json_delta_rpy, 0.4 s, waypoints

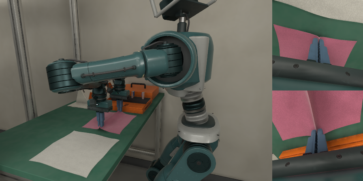R 370 -113 29, 0 1 -100, 100 -4 0, 3. L 375 102 29, -1 0 -100, 100 -4 -1, 2. Base. Camera -37 785 389, 31 -92 -24, -95 -32 0

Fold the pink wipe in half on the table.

{"right": {"position": {"x": -11.1, "y": 1.5, "z": 60.0}, "rotation": {"roll": 0.3, "pitch": 0.2, "yaw": -0.4}, "grip": 0.05}, "left": {"position": {"x": -6.3, "y": 3.1, "z": 60.0}, "rotation": {"roll": 0.3, "pitch": 0.1, "yaw": -0.2}, "grip": 0.00}, "base": {"forward": 0.0, "left": -0.1, "turn_left": 0.0}}
